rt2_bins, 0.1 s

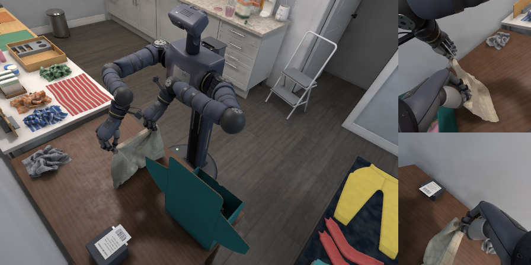R 605 129 286, -1 5 -100, 99 14 0, 0, tips 14 44 124, 21 53 126, 6 51 125, -12 47 122, -28 49 110. L 406 118 286, 0 -5 -100, -100 3 0, 0, tips 16 -41 124, 22 -53 126, 8 -51 125, -13 -47 122, -27 -49 109. Base. Camera 868 768 1057, -55 -44 -71, -70 71 11

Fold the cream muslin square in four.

0 128 133 140 128 128 128 255 128 128 128 128 128 128 128 128 128 128 128 128 128 128 128 128 133 141 128 128 128 255 128 128 128 128 128 128 128 128 128 128 128 128 128 128 128 128 128 128
